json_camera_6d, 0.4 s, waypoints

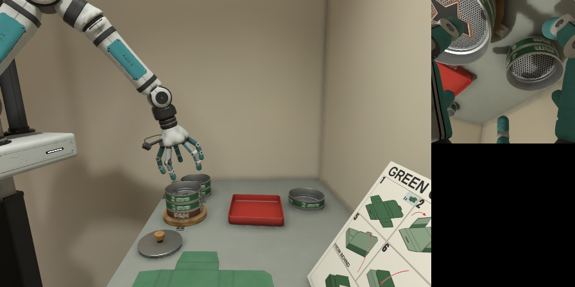R -116 78 925, 27 91 31, 33 -39 86, 136, tips 0 -76 147, 72 -23 147, 45 61 147, -45 61 147, -72 -23 147. Base. Camera 1240, -4 -98 -21
{"arm": {"position": [-0.116, 0.078, 0.925], "rotation": [-0.905, 0.131, 0.405, 0.329, -0.389, 0.861], "gripper": 0.136, "thumb": [0.000, -0.076, 0.147], "index": [0.072, -0.023, 0.147], "middle": [0.045, 0.061, 0.147], "ring": [-0.045, 0.061, 0.147], "little": [-0.072, -0.023, 0.147]}, "base": [0.000, 0.000, 0.000]}

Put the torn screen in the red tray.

{"arm": {"position": [-0.150, 0.086, 0.825], "rotation": [-0.799, 0.191, 0.570, 0.434, -0.473, 0.767], "gripper": 0.136, "thumb": [0.000, -0.076, 0.147], "index": [0.072, -0.024, 0.147], "middle": [0.044, 0.061, 0.147], "ring": [-0.044, 0.061, 0.147], "little": [-0.071, -0.023, 0.147]}, "base": [0.000, 0.000, 0.000]}
